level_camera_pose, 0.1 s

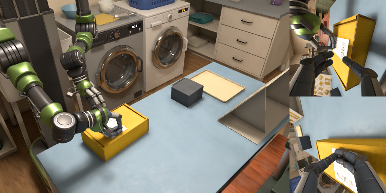R -107 649 674, 50 77 40, -55 64 -54, 0, tips 0 -8 144, 12 2 144, -12 1 144. L -188 624 763, 61 43 -66, -28 90 32, 22, tips 0 20 145, 12 -19 146, -12 -19 146. Base. Camera 737, 0 59 80, 100 1 0
R473662419550577540445564446000t500500500i500500500m500500500 L453656441561543434472590532022t500500500i500500500m500500500 B500500500

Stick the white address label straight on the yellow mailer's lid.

R472663426549576542446564446000t500501500i500505502m500506502 L457652452562542434472591532050t500514500i500486500m500486500
